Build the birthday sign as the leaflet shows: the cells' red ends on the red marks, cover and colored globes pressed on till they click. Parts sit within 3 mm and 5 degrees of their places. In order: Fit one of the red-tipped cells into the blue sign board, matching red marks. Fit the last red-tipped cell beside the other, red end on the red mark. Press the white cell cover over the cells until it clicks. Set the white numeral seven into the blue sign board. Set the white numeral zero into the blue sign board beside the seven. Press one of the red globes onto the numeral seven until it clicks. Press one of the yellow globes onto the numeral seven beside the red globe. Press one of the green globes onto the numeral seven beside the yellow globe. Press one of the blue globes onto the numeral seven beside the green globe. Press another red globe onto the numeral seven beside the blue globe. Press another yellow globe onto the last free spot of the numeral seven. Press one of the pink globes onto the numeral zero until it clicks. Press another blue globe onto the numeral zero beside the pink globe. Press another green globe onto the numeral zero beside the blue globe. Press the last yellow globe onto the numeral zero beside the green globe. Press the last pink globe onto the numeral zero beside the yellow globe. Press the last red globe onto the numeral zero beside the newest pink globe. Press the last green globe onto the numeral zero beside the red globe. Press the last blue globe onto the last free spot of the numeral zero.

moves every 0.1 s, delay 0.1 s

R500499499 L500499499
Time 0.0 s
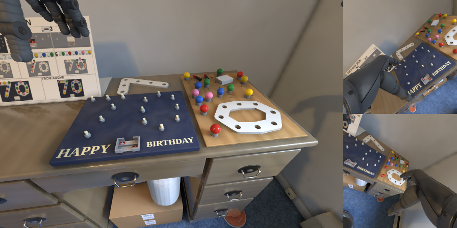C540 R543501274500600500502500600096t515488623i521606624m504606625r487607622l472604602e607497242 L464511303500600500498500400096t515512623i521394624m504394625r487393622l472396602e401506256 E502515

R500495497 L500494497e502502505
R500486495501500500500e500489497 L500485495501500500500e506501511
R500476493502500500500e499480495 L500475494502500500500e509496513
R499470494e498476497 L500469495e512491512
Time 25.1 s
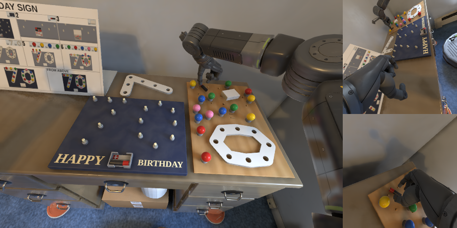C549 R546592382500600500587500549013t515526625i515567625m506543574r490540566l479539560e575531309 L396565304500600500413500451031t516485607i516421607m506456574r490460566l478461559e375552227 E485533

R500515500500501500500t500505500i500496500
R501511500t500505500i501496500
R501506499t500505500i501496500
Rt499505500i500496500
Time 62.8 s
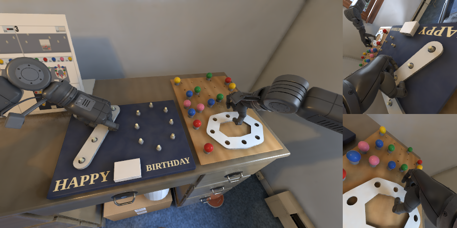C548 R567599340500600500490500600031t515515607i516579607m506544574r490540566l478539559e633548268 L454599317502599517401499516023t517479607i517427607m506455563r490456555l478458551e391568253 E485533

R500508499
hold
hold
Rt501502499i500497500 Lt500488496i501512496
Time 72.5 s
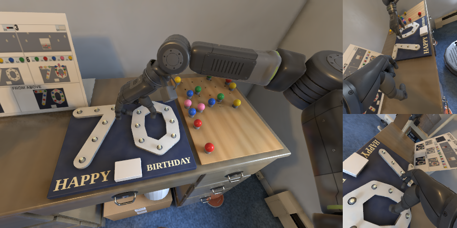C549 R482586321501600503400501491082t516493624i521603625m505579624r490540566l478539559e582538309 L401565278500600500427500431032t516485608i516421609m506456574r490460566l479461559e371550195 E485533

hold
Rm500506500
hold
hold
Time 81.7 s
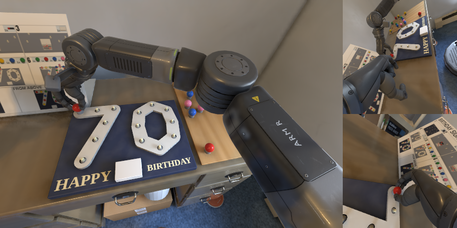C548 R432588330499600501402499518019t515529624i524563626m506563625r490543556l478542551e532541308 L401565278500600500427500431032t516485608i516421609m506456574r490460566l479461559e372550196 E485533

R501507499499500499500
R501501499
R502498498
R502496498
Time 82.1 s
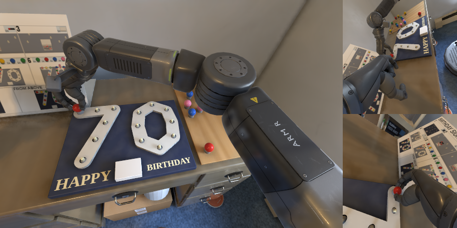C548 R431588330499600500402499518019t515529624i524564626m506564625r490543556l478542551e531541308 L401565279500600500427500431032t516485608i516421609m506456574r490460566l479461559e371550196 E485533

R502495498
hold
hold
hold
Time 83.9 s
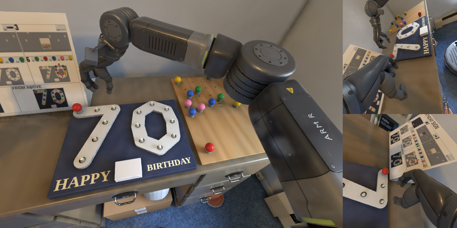C549 R453579344500600500403500524037t515521624i524573625m506573625r490540565l478540558e547536311 L402565278500600500427500431032t516485608i516421609m506456574r490460566l479461559e372550196 E485533

R559499537500505500500e537507503
R558499537500505500500l501499501e533506501
R559499537500505499500e530506499
R559499537500505500500e526505499
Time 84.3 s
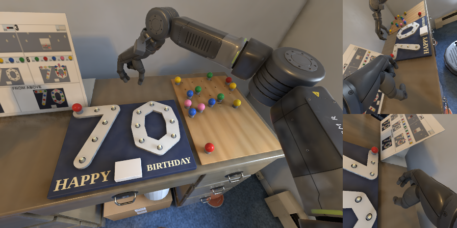C549 R476579360500600500405500531037t515521624i524573625m506573625r490540566l479539560e563539312 L401565278500600500427500431032t516485608i516421609m506456574r490460566l479461559e371550195 E485533

R559499537500505500500e521505499
R558499537500505500500e516505499
R558499537500505500500e511505499
R556502536500505500500e505506501
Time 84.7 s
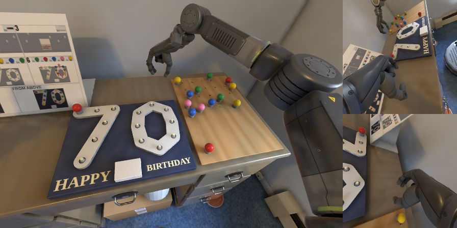C549 R499579375500600500407500538037t515521624i524573625m506573625r490540566l479539560e573541312 L401565278500600500427500431032t516485608i516421609m506456574r490460566l479461559e371550195 E485533

R547509529500504500500e502508501
R534518520500503499500
R518518511
R507515504
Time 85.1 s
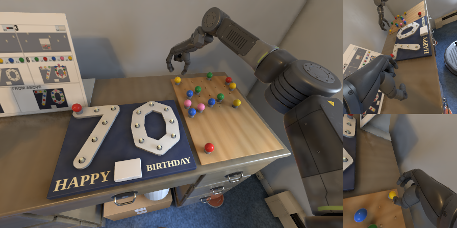C549 R516584386500600499409500542037t515521624i524573625m506573625r490540566l479539560e576544311 L401565278500600500427500431032t516485608i516421609m506456574r490460566l479461559e371550195 E485533

R501509500
R500504499
hold
R501500498
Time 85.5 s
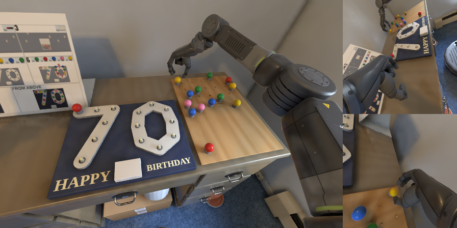C549 R516588387500600500410500543037t515521624i524573625m506573625r490540566l479539560e576546312 L401565278500600500427500431032t516485608i516421609m506456574r490460566l479461559e371550195 E485533

hold
hold
hold
R501506499t500505500i500496500m500495500
R501512498
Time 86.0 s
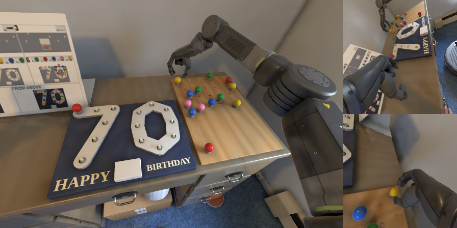C549 R516588387500600500410500543037t515521624i524573625m506573625r490540566l479539560e576546312 L401565278500600500427500431032t516485608i516421609m506456574r490460566l479461559e371550195 E485533

R501515498t500505500i500496500m500495500
R501511499t500504500i500496500m500495500
R501506499t500504500i500496500m500495500
Rt500504500i500496500m500495500
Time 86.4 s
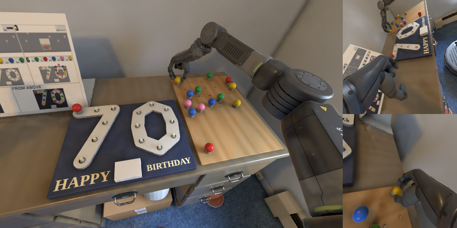C549 R516593387500600500410500543026t515527624i524568625m506567625r490540566l479539560e577549312 L401565278500600500427500431032t516485608i516421609m506456574r490460566l479461559e371550195 E485533

Rt500499500i500496500m500500499
Ri500496500m500501499
Rt501508498i500499499m500496498r500500499l500500499
Rt502515496i499497498m500493498r500500497l500500497
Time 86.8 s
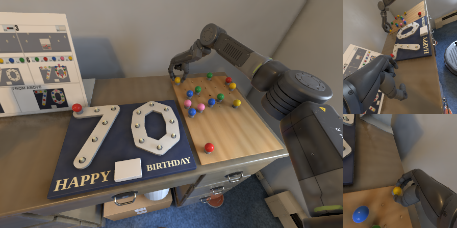C549 R516594387500600500410500543024t515526625i524564625m506565625r490540566l479539560e577550312 L401565278500600500427500431032t516485608i516421609m506456574r490460566l479461559e371550195 E485533

Rt501512497i499498499m500494499
R501498499t501512497i499496499r500500497l501500497
R501491499t501512497i499495499m500493498r500500497l501501497
R500482498t501513497i499494499r500500497
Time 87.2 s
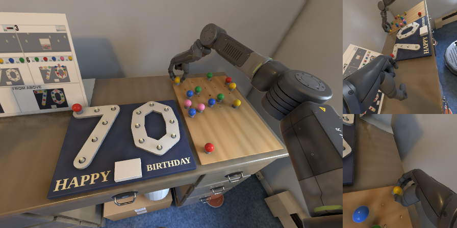C549 R516594387500600500410500543021t515529624i524565625m506564625r490540563l479539557e577549312 L401565278500600500427500431032t516485608i516421609m506456574r490460566l479461559e371550195 E485533

R495469495m500492497r500500497l500500498
R488463489r500500497l500500498e497480499
R473468479l500500498e498481499
R460479469e499486498
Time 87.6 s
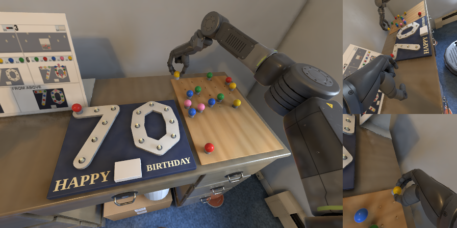C549 R514584385500600500409500543021t515529624i523565625m506564625r491540559l479540554e577544311 L401565278500600500427500431032t516485608i516421609m506456574r490460566l479461559e371550195 E485533

R451490463r499501498l500501499e495491500
R449495462500500501500t500514496l500501499e491492501
R449499461t501516496i499493498m499491497e487492501
R449499461t501516495m499491496r500502499l500501499
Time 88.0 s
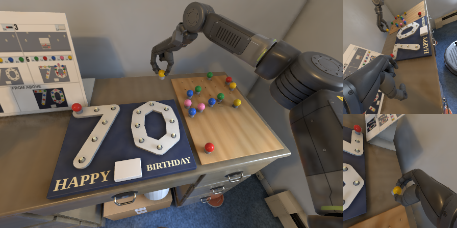C549 R496578371500600500410500543021t515529624i523565625m506564625r490541557l479541552e576539311 L401565278500600500427500431032t516485608i516421609m506456574r490460566l479461559e371550195 E485533

R449499462
R449500462
R450499462e469491501
R450498462e466489499
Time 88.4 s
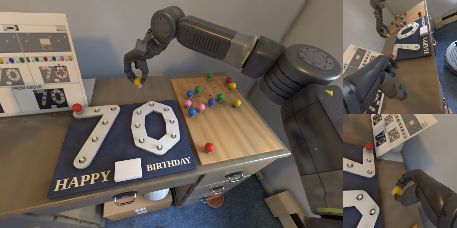C549 R475579356500600500410500543020t515529624i523565625m506564625r490543556l478542551e567536312 L401565278500600500427500431032t516485608i516421609m506456574r490460566l479461559e371550195 E485533

R450498462e463491498
R451500462e460494497
R458503467e464496496
R466505474e471497495
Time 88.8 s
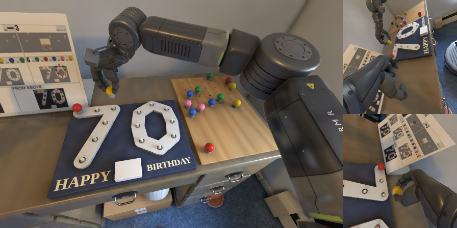C549 R455579341500600500409500543020t515529624i523565625m506564625r490543556l478542551e553532311 L401565278500600500427500431032t516485608i516421609m506456574r490460566l479461559e371550196 E485533

R480509484e481504498
R491510492t500516496e490507500
R499508498e497504500
R501503499e498502500
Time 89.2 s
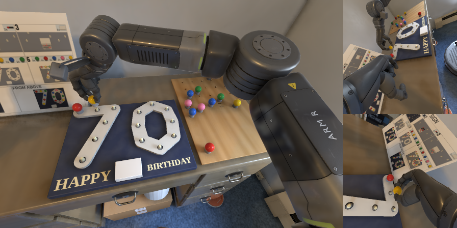C549 R445582333500600500410500543020t515529624i523565625m506564625r490543556l478542551e545533310 L401565278500600500427500431032t516485608i516421609m506456574r490460566l479461559e372550196 E485533

R501500499
hold
hold
hold
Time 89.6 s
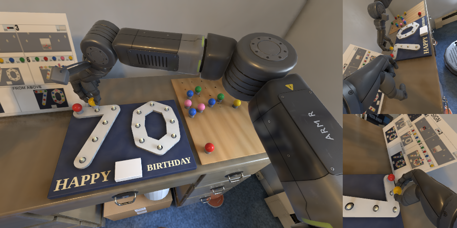C549 R445584333500600500410500543020t515529625i523565625m506564625r490543556l478542551e545533310 L401565278500600500427500431032t516485608i516421609m506456574r490460566l479461559e372550196 E485533

hold
R502501499
R502503498
R502505499
R502505499
R502506499
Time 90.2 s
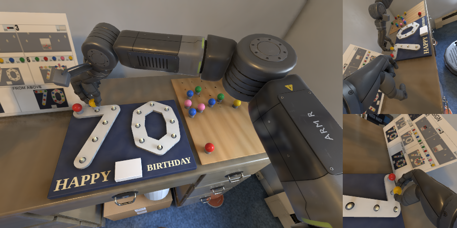C549 R445585333500600500409500543020t515529625i523565625m506564625r490543556l478542551e545534310 L401565278500600500427500431032t516485608i516421609m506456574r490460566l479461559e372550196 E485533

R501507499
R501509499
R501510499t499516495m500491496
R501510499
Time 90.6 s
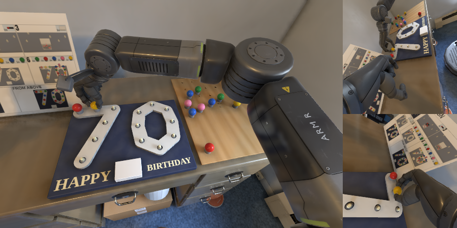C548 R445588333500600500410500543020t515529625i523564625m506564625r490543556l478542551e545535310 L401565278500600500427500431032t516485608i516421609m506456574r490460566l479461559e372550196 E485533

R501512500
R501508500
R502502500t502518495m500492498
R502498500
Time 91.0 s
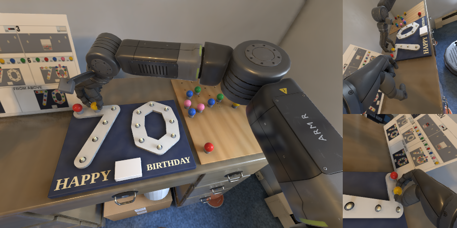C548 R444589334499600500410499543020t514528624i523564625m506563624r490543556l478542551e545536311 L401565279500600500427500431032t516485608i516421609m506456574r490460566l479461559e371550196 E485533

R502496500
hold
hold
R501497499
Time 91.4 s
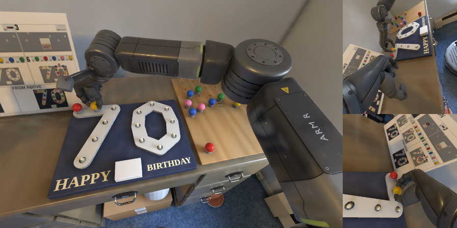C549 R445588333500600500409500543020t515529624i523564625m506563625r490543556l478542551e545536310 L401565278500600500427500431032t516485608i516421609m506456574r490460566l479461559e372550196 E485533

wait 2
Rt500509498i500496499m500495498
Rt500499500i500501500m500499500
Rm500501500
R502496500t500499500i500502500m500502500
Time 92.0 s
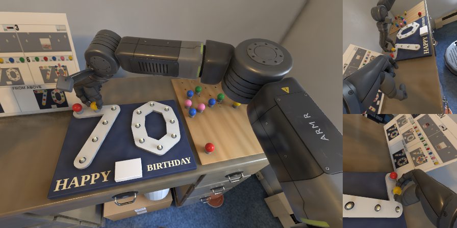C549 R445588333500600500410500543022t515527625i524565625m506564626r490543556l478542551e545536310 L401565278500600500427500431032t516485608i516421609m506456574r490460566l479461559e372550195 E485533

R504490500t500498500i500503500m500503500
R509483502t500497500i500503500m500503500e505490499
R523480508t500493500i500507500m500507500r500499502l500500503
R540483515t500495500i500505500r500498506l500499503
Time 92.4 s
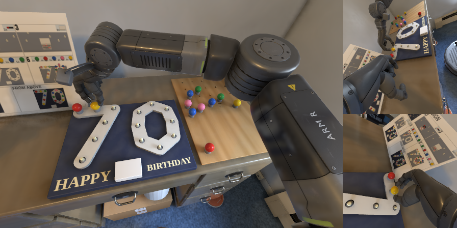C549 R447583334500600500409500543028t515525625i524568625m506568626r490543556l478542551e547533310 L401565278500600500427500431032t516485608i516421609m506456574r490460566l479461559e372550195 E485533

R554489521r500500505l501498506
R562495524m501501500r500499503l500499503e551504501
R564499525r500500502l500500503e550505498
R564499525r500500502l500500502e549507495
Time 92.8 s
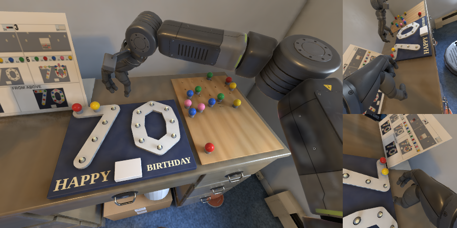C549 R468580343499600500410499543037t515521625i524573625m506573626r490541562l478540556e564533311 L401565278500600500427500431032t516485608i516421609m506456574r490460566l479461559e371550195 E485533

R564500524r500500502e547511493
R564499525r500500502e543510491
R565499525r500500502l501500501e539510490
R565499525r500500502e535509489
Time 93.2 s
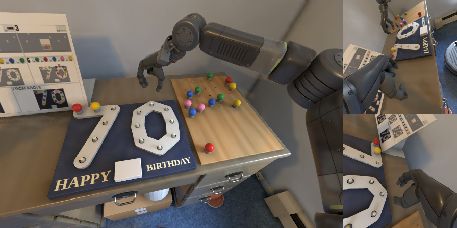C548 R494580354499600500409499543037t515521625i524573625m507573626r490541564l478540558e583536309 L401565278500600500427500431032t516485608i516421609m506456574r490460566l479461559e371550195 E485533

R564500524r500499501l500499501e532510488
R564499525l500499501e528509488
R563500525e523509489
R561501524e518508491
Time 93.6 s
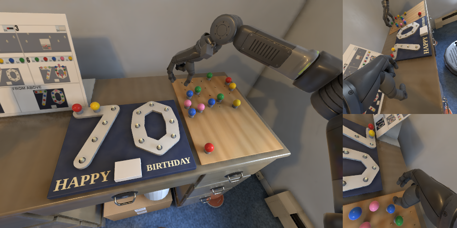C549 R519580364499600500409499543037t515521625i524573625m507573626r490540566l479539560e597540304 L401565278500600500427500431032t516485608i516421609m506456574r490460566l479461559e371550195 E485533

R551507519
R538515514
R520518507
R508515503
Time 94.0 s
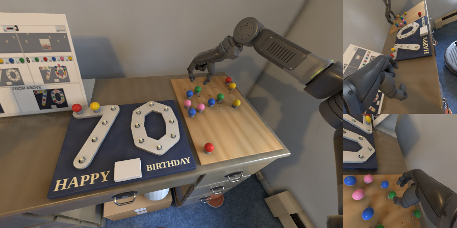C549 R537584372499600500409500543037t515521625i524573625m507573626r490540566l479539560e604544301 L401565278500600500427500431032t516485608i516421609m506456574r490460566l479461559e371550195 E485533

R501509500
R500504499
hold
hold
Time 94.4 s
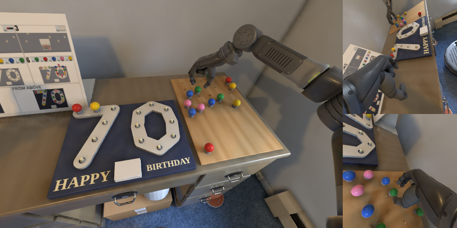C549 R538588372500600500409500542037t515521625i524573625m507573626r490540566l479539560e604546300 L401565278500600500427500431032t516485608i516421609m506456574r490460566l479461559e371550195 E485533

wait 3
R500499499
hold
hold
R499506499t500506500i500496500m500494500
R499513499
R500515499t500506500i500496500m500494500
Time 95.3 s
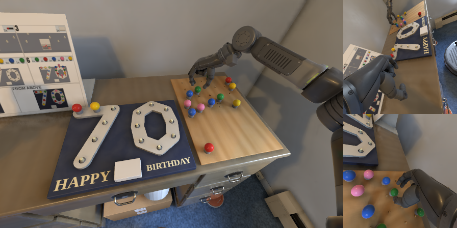C548 R538590372500600500410500543031t515524625i524571625m507569626r490540566l479539560e604547301 L401565278500600500427500431032t516485608i516421609m506456574r490460566l479461559e371550195 E485533

R501511500t500505500i500496500m500494500
R501506500t500505500i500496500m500494500
Rt500500499i500496500m500499499
Rt500500499i500495500
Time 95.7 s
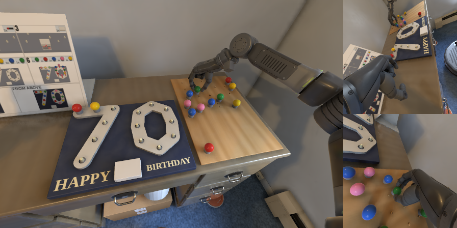C548 R538594373500600500409500543022t515528625i524566625m507564626r490540566l479539560e604549301 L401565278500600500427500431032t516485608i516421609m506456574r490460566l479461559e371550195 E485533

Ri500495500
Rt500506499i500499499m500497499
Rt501513498i499498499m499494499r500501498l500501498
Rt502519495i499494498m499492498r500500497l501500497
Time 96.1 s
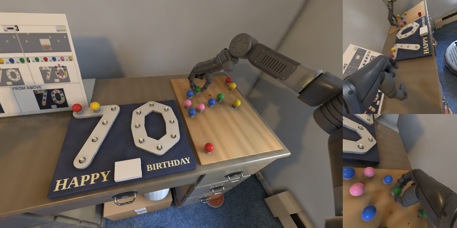C548 R538594373500600500409500543022t515527624i524564625m507564625r490540566l479539560e604549301 L401565278500600500427500431032t516485608i516421609m506456574r490460566l479461559e371550196 E485533

R501499498t502518495i499493498m499491497r500500497l501501497
R500491499i499491498r500500497l501501497
R498481498r500500497e498489501
R490466495r500500497l500500498
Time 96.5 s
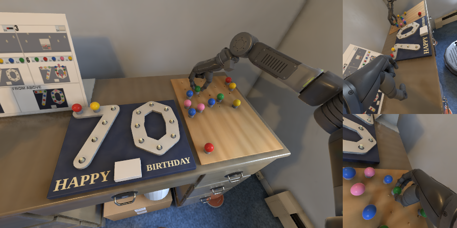C549 R538592372500600500410500543019t515529624i524564625m506563625r490540562l479540556e604548300 L401565278500600500427500431032t516485608i516421609m506456574r490460566l479461559e371550195 E485533

R478460489t501517495i498492497r500500497l500500498
R460469482
R445483475r500501497l500501498e481486509
R437495472
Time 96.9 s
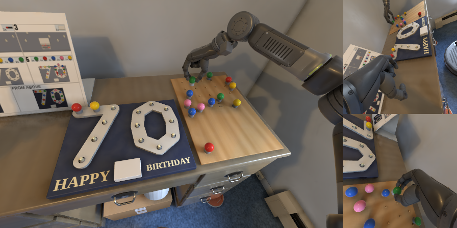C549 R526579367500600500410500543019t515529624i523564625m506563625r490540559l479540553e602542302 L401564278500600500427500431032t516485608i516421609m506456574r490460566l479461559e371550195 E485533

R435497471
R437500471r499501499l500501499e469491513
R436499471e464489513
R436498471e460489512
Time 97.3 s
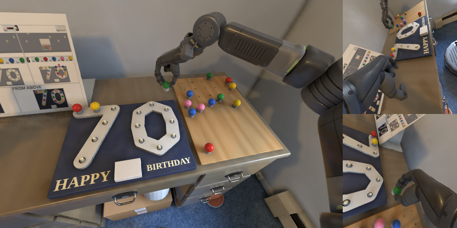C549 R501579356500600500410500543019t515529624i523564625m506563625r490542557l478542552e591538306 L401565278500600500427500431032t516485608i516421609m506456574r490460566l479461559e371550195 E485533

R437498472r500501499e455490511
R437498472e451490509
R438499472e451491506
R444502474
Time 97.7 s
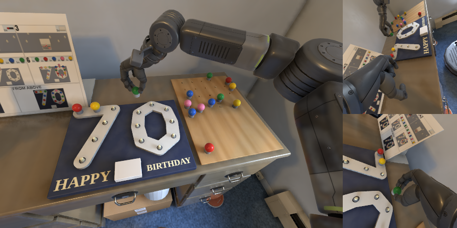C548 R475579344500600500409500542019t515529624i523564625m506563625r490542556l478542551e574533310 L401565278500600500427500431032t516485608i516421609m506456574r490460566l479461559e371550195 E485533

R453506478
R471509486
R487511493
R498508498t500517495r500501500
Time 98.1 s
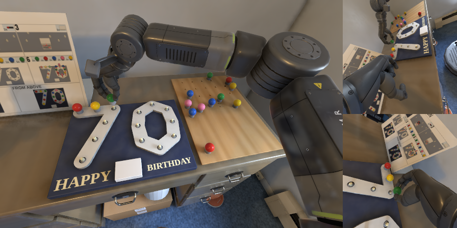C549 R458582337500600500410500543019t515529624i523564625m506563625r490543556l478542551e559532311 L401565278500600500427500431032t516485608i516421609m506456574r490460566l479461559e372550196 E485533

R500504499
hold
hold
hold
hold
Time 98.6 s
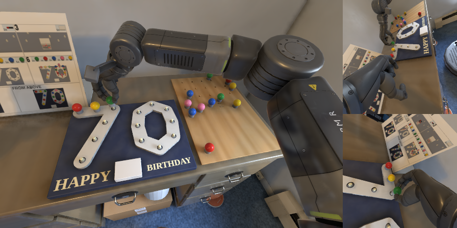C549 R458584336500600500410500543019t514529624i523564625m506563625r490543556l478542551e557533311 L401565278500600500427500431032t516485608i516421609m506456574r490460566l479461559e372550195 E485533

hold
hold
R502499499
hold
R502499500
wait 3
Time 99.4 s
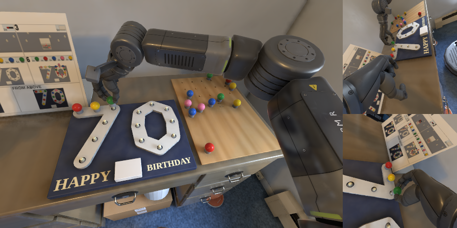C549 R458584337500600500410500543019t514529624i523564625m506563625r490543556l478542551e558534311 L401565278500600500427500431032t516485608i516421609m506456574r490460566l479461559e372550195 E485533

R502499498
R503501498
R503502498
R502504499
R501506499
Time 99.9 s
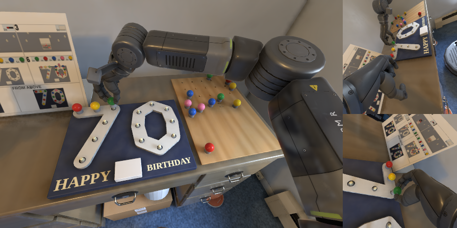C549 R458585336500600500409500543019t514529624i523564625m506563625r490543556l478542551e558534311 L401565278500600500427500431032t516485608i516421609m506456574r490460566l479461559e371550195 E485533

R501508499
R501510499
R501510499
R501510500e498502500
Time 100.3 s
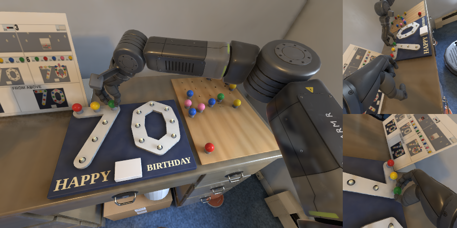C549 R458588336499600500409500543019t514529624i523564625m506563625r490543556l478542551e558536312 L401565278500600500427500431032t516485608i516421609m506456574r490460566l479461559e371550196 E485533

R502511500
R502507500
R502501500
R502498500
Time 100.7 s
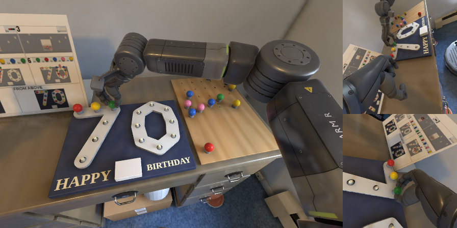C548 R458588337499600500409499543019t514529624i523563625m506563625r490543556l478542551e558536312 L401565279500600500427500431032t516485608i516421609m506456574r490460566l479461559e371550196 E485533

R502496499
R502496499
hold
hold
hold
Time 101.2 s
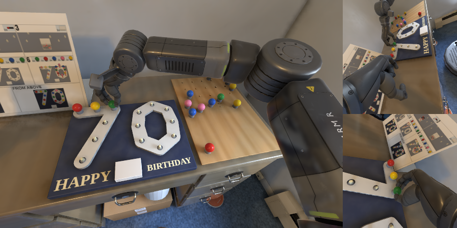C549 R458588336500600500409500542019t514530624i523564625m506563625r490543556l478542551e558535312 L401565278500600500427500431032t516485608i516421609m506456574r490460566l479461559e372550195 E485533

Rt500512496i499493498m501494498
R501498500t500504499i500498499m500498499
R501497500t500499500i500501500m499500500
R502495499t500499500i500501500m499501500
R504489499t500498500i500502500m500502500
R509484499t500497500i500503500m500503500
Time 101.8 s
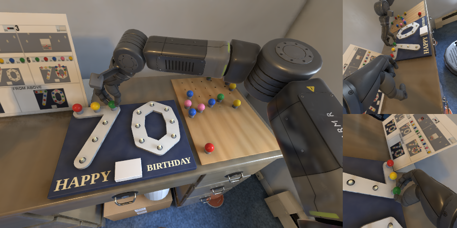C548 R458587337500600500410500543021t514528624i523565625m505564626r490543556l478542551e558535312 L401565278500600500427500431032t516485608i516421609m506456574r490460566l479461559e372550195 E485533

R524481500t500494500i500506500m500507500r500499502l500499501
R540482500500499500500t500494500i500506500m501507500r500498503l500498503
R555488500500498500500t501495500r500497504l501497504e549497494
R563495500500497500500t501498500r500499506l501499505e557501490
